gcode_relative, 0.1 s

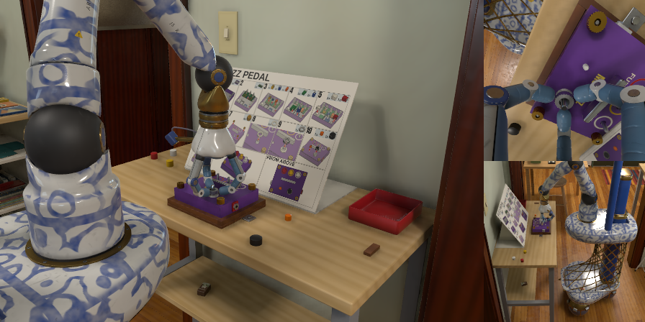R 372 -5 48, -3 1 -100, 100 -5 -3, 27, tips 0 -21 132, 19 10 132, -19 11 132. Base. Camera -272 -591 432, 74 58 -34, 62 -78 0

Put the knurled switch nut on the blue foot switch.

G91 G1 X0.0 Y0.1 Z5.8 A0.0 B0.0 C0.0 S30.8
M100 (thumb) 0.0 -3.2 -0.1
M100 (index) 2.7 2.5 0.0
M100 (middle) -1.9 0.8 0.1
